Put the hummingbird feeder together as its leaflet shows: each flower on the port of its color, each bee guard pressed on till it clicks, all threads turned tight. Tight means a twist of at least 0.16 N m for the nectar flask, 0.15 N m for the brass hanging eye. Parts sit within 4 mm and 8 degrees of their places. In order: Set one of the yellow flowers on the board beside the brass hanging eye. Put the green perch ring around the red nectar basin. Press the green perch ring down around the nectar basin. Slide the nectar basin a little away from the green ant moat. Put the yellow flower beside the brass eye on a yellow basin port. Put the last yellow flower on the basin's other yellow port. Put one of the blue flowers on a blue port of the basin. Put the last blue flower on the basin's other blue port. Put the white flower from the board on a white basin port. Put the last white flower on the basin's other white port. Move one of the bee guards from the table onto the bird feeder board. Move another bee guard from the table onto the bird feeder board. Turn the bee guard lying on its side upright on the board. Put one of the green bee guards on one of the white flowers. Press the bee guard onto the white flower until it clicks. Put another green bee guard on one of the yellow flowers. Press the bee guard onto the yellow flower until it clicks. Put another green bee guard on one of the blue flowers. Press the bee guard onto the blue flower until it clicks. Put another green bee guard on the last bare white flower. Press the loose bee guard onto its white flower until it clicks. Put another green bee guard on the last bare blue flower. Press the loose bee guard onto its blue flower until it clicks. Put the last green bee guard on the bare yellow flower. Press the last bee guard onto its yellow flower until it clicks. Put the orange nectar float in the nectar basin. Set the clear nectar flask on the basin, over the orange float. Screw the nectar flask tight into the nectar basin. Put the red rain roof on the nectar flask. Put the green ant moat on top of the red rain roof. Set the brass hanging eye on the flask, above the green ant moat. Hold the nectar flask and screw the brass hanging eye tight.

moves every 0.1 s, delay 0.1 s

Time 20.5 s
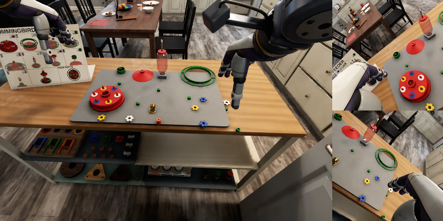C546 R536555323500600500505500600096t515488623i521606624m504606625r487607622l472604602e615525284 L424548357500600500495500400096t515512623i521394624m504394625r487393622l472396602e372546286 E502546

hold
R499492503500503500500
R499478508500507500500
R497462514500513500500e482474505
R496451519500517500500e476458499
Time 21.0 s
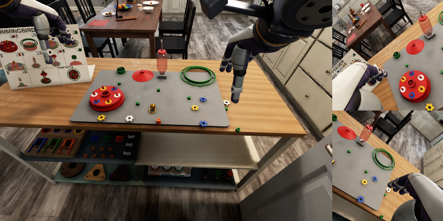C546 R536550325500600500511500599096t515488623i521606624m504606625r487607622l472604602e614523285 L424548357500600500495500400096t515512623i521394624m504394625r487393622l472396602e372546286 E502546

R496446522500519500500e471447491
R496444524500519499500e467443485
R496452526500518499500e466450485
R496465527501516500500e467462491
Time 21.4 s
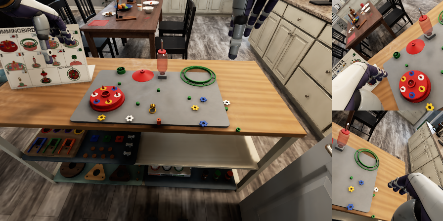C546 R534530333500600499535501594096t515488623i521606624m504606625r487607622l472604602e603505283 L424548357500600500495500400096t515512623i521394624m504394625r487393622l472396602e372546286 E502546

R497480522501511500500e477478495
R499492512
hold
hold
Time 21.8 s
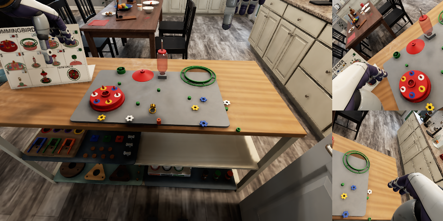C546 R533522340500600499547500588096t515488623i521606624m504606625r487607622l472604602e594495280 L424548357500600500495500400096t515512623i521394624m504394625r487393622l472396602e373546286 E502546

hold
hold
Li499500500m500508500r500503501
Li497500500m500530494r500525500l501510505
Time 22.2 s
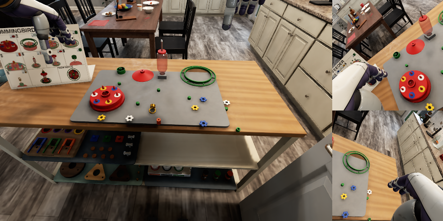C546 R533522340500600500547500588096t515488623i521606624m504606625r487607622l472604602e594495281 L424547357500600500495500400096t515512623i521394624m504394625r487393622l472396602e373546286 E502546

Li495500500m501553474r501555484l504540505
Li495500500m502552453r502559458l507562484
Lm502531457r502539446l506553457
Lm501510474l503526456
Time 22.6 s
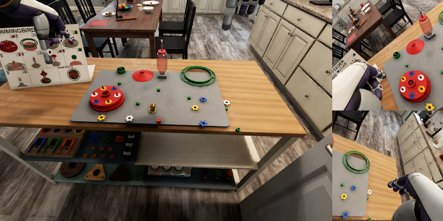C546 R533522340500600500547500588096t515488623i521606624m504606625r487607622l472604602e594495281 L424547357500600500495500400073t515512623i516395624m505452590r489454594l477449599e372546286 E502546

Ll500503472
Lr500500496l500499492
Ll501500498
Ll501500498
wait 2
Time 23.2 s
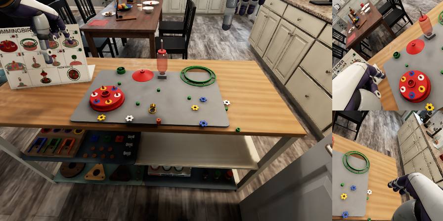C546 R533522340500600500547500588096t515488623i521606624m504606625r487607622l472604602e594495281 L424547357500600500495500400072t515512623i515395624m506456575r490460567l479462561e372546286 E502546

hold
L501513502500491500500t500492502i500514502
L503528505500480500500t500488501i500517498
L504544506500470501500t500488501i500515496
L503551505501466501500t500490498i500513485
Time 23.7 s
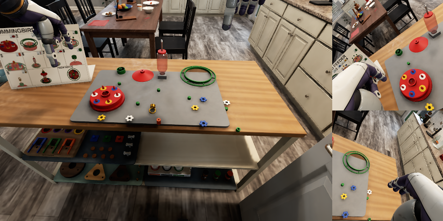C546 R533522340500600500547500588096t515488623i521606624m504606625r487607622l472604602e594495281 L425552358500600500506500400059t515506625i515407625m506457575r490460567l479461560e373547287 E502546

L503556504501464501500t500491493i501512485
L502557504501463500500t500488486i501509488
L503557504500463500500t501489484i501503495e515512518
L503557503500463501500t500491490i500500499e515502518
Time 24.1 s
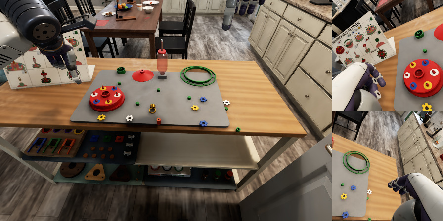C546 R533522340500600500547500588096t515488623i521606624m504606625r487607622l472604602e594495281 L426575360499600501556501417034t516489615i516424608m506457575r490460567l479461560e377555292 E502546

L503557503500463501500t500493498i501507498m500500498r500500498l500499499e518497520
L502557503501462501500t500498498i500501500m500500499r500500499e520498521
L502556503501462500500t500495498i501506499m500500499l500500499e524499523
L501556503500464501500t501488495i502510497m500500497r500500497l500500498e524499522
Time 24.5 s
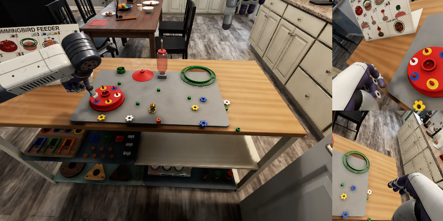C546 R533522340500600500547500588096t515488623i521606624m504606625r487607622l472604602e594495281 L427595361498600501586502449024t516482609i517428606m506456573r490460565l479461559e382555298 E502546

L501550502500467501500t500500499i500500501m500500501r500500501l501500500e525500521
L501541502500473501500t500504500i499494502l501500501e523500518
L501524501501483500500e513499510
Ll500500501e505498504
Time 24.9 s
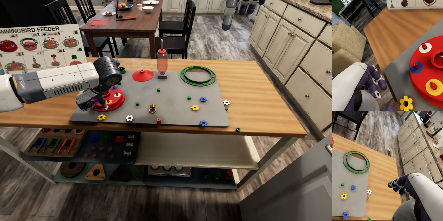C546 R533523340500600500547500588096t515488623i521606624m504606625r487607622l472604602e594495280 L427615361497600500599503490020t516478606i517429607m506457573r490460565l479461559e392555306 E502546

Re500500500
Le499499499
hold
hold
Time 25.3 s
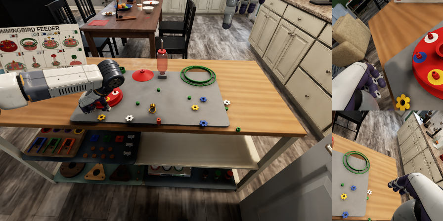C546 R533522340500600500547500588096t515488623i521606624m504606625r487607622l472604602e594495281 L427617362497600501600503496026t516482606i516425608m506456574r490460566l479461560e393554307 E502546

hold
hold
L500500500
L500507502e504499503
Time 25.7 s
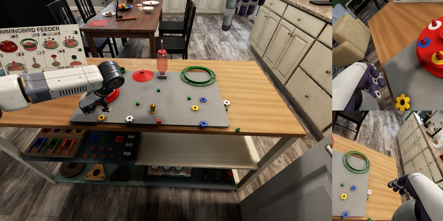C546 R533523340500600500547500588096t515488623i521606624m504606625r487607622l472604602e594495281 L427617361497600500600503496026t516482606i516425608m506456574r490460566l479461560e393555307 E502546

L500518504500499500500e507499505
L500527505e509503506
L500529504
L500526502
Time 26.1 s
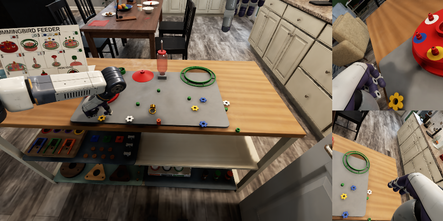C546 R533523340500600500547500588096t515488623i521606624m504606625r487607622l472604602e594495281 L427625363497600500600503497026t516482606i516425608m506456574r490460566l479461560e395555308 E502546

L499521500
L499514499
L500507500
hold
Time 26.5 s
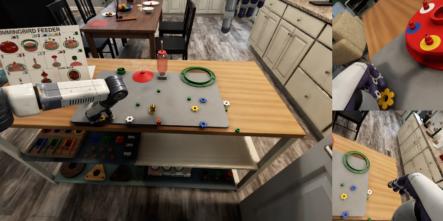C546 R533524340500600500547500588096t515488623i521606624m504606625r487607622l472604602e594495281 L427632363497600501600503497026t516481606i516425608m506456574r490460566l479461560e396559309 E502546

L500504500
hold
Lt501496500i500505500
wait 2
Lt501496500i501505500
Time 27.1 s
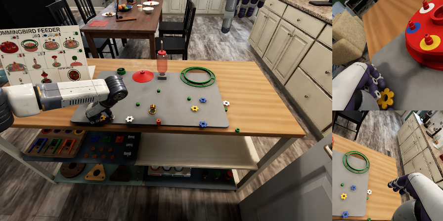C546 R533524340500600500547500588096t515488623i521606624m504606625r487607622l472604602e594495281 L427632364498600501600502497024t516480606i517427608m506456574r490460566l479461560e396560309 E502546

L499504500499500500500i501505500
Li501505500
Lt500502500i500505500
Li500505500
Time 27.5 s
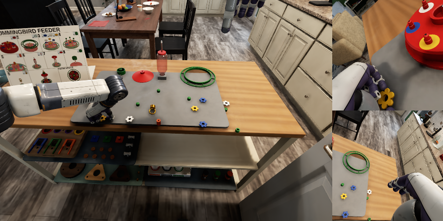C546 R533524340500600500547500588096t515488623i521606624m504606625r487607622l472604602e594495281 L427632364498600500600502497019t516479606i517432607m506456574r490460566l479461560e396560309 E502546

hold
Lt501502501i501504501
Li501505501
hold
